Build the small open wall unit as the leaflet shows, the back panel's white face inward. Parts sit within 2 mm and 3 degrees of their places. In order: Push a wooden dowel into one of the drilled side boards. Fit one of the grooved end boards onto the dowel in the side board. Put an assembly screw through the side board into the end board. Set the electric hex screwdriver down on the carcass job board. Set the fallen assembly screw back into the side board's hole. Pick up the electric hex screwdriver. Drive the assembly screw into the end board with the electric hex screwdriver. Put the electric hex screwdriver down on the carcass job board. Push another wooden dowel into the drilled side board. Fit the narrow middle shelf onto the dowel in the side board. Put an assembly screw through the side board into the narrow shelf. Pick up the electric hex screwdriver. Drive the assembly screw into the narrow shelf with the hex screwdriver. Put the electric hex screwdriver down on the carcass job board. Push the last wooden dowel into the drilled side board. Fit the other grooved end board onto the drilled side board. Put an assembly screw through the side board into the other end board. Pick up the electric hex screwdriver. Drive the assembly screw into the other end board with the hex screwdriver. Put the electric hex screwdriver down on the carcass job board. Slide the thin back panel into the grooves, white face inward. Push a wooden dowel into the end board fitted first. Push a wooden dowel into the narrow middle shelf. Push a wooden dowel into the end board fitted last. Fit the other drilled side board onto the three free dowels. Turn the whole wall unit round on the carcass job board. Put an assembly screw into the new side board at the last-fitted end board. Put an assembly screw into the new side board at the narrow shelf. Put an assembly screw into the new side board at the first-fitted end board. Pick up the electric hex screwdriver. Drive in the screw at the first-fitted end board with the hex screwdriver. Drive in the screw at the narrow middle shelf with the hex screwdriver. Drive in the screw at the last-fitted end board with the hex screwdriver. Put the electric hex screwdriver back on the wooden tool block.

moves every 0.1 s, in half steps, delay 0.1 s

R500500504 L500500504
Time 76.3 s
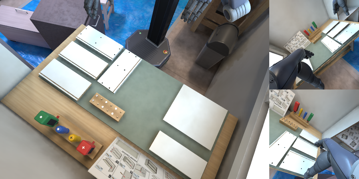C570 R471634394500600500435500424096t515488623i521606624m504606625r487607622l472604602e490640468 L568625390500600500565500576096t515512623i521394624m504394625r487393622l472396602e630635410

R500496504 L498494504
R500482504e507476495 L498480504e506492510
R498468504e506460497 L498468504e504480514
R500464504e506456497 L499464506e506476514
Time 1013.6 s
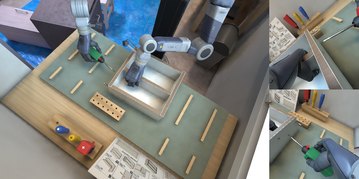C570 R458683364539592507455526415035t522523624i521574626m504571627r488568622l473565609e430614459 L506697336504600502551496586010t516470623i522445626m504445625r488445620l473446609e592663369

Rt493534487i500476493m501488496r500495499
Rt494534488i500478494m501489496r500495499l501497499
Rt494534488i500480494 Li498520491r500503499
Rt495533489i500482496m500490497l502497499 Lt504477492i499515494m501506497
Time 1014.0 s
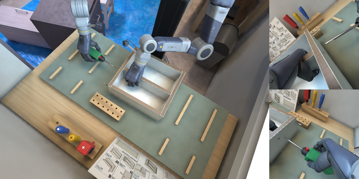C570 R458683364539592507455526415036t517520625i521572626m504571626r487569622l472567609e430614459 L506697336503600503551496586010t516470623i521445625m504445625r488445620l473446609e592663369

Rm500491497l502498500 Lt501492498i499505498m500502499r500501500
Ri499483496r501495499 Lt500501500i499499500m500499500r500499500l500499500
Rt496533489i499484496l501498500 Lt500502500i499498500m500498500r500498500l500498500
Lt500503500i500497500m500497500r500497500l500497500
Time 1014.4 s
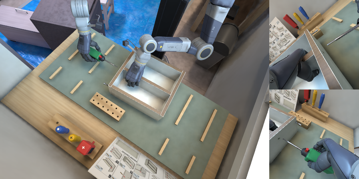C570 R458683364539592507455526415036t516520625i521571626m504571626r488570622l473568609e430614459 L506696336504600503551496586014t516472624i521443626m504443625r488444621l473445609e592663369

Lt500504500i500496500m500496500r500496500l500495500
R497502501 Lt500510500i500486499m500487500r500489500l499485500
L498504499500500500500t499509500i500488499r500488501l500489500
Lt499508500l500490500
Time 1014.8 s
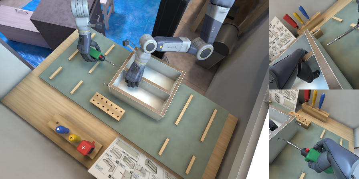C570 R458683364539592507455526415036t515520625i521571626m503571626r488570623l472568610e430614459 L506696336504600503551495586030t516479624i521434625m504434625r488436621l472434609e592663369

L497504501t499504501r500496501l501494500
Lt500501501r500498500l500496500
Lt500497500
Lt500496500
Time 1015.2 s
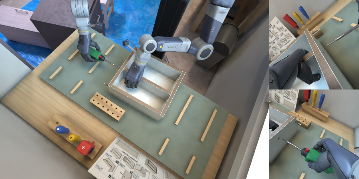C570 R458683364539592507455526415036t515520625i521571626m503571626r488570623l472568610e430614459 L506697336504600503551495586040t515484624i521429625m504429625r488429622l472427609e592663369

Lt500496500
Lt500497500
L497502501
R487500502 L497490501t500498500
R477500501501500498500 L496474500t500499500
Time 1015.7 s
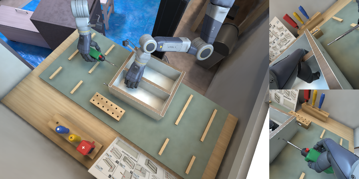C570 R458683364539592507455526415036t515520625i521571626m503571626r488570623l472568610e430614460 L506696336504600503551495586036t515480624i521429625m504429625r488429621l472427609e592663368

R461500488504500497500 L496450500e500492482
R450502471508500497500 L497432501t500499500e497486471
R447502447512498495500 L496422498t500498500
R447500429514498494500 L495422497
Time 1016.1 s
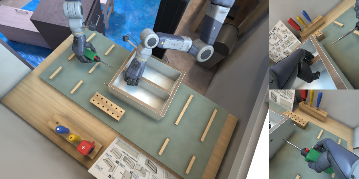C570 R450683360541591511455531416036t515520624i521571626m503571626r488570623l472568610e430614452 L506684336504600503551496586035t515479624i521429625m504429625r488429621l472427609e588659362

R451500426514498496500e505486396 L491434491t500499500
R457500432511498497500e512486400 L485452481
R467498451508500497500t497532490m501490496l502497499 L471472460500498500500
R479500471505500498500 L458488437502498501500
